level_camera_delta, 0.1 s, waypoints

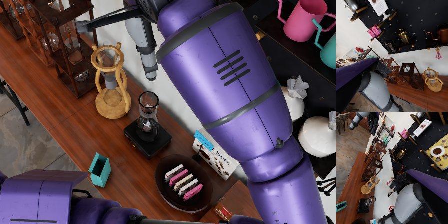R -7 612 532, 9 100 1, -21 1 98, 129, tips 27 2 218, 42 156 220, 11 159 219, -18 70 116, -37 68 104. L -509 600 761, 0 100 0, -2 0 -100, 168, tips 26 19 216, 37 -182 218, 7 -183 219, -22 -184 213, -49 -181 180. Camera 1674, 7 87 49, 100 -8 0

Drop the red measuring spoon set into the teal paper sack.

R506516536508475495476t500512500i500486500m500484500r500500500l501500500 L500500500500500500500
